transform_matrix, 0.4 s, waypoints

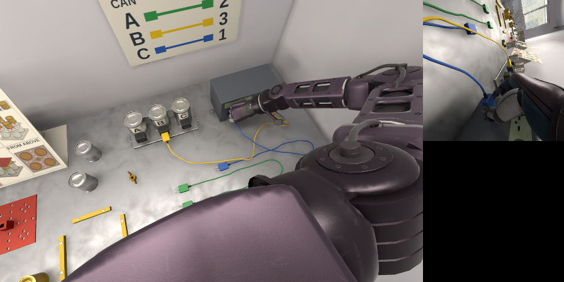R 418 -276 57, 51 2 -86, 0 100 2, 9, tips 16 25 104, 13 56 105, 6 38 52, -9 36 47, -18 35 43. Base. Head -26 65. Camera 101 -30 676, 39 -18 -90, -43 -90 0
matrix: -0.861 0.000 0.508 0.418 0.012 1.000 0.021 -0.276 -0.508 0.024 -0.861 0.057; gripper: 0.009; thumb: 0.016 0.025 0.104; index: 0.013 0.056 0.105; middle: 0.006 0.038 0.052; ring: -0.009 0.036 0.047; little: -0.018 0.035 0.043
base: 0.000 0.000 0.000
head: -0.449 1.132

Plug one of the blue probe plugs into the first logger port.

matrix: -0.860 -0.042 0.509 0.429 -0.023 0.999 0.044 -0.277 -0.510 0.026 -0.860 0.057; gripper: 0.000; thumb: 0.016 0.061 0.086; index: 0.021 0.017 0.081; middle: 0.006 0.038 0.053; ring: -0.008 0.035 0.047; little: -0.018 0.034 0.043
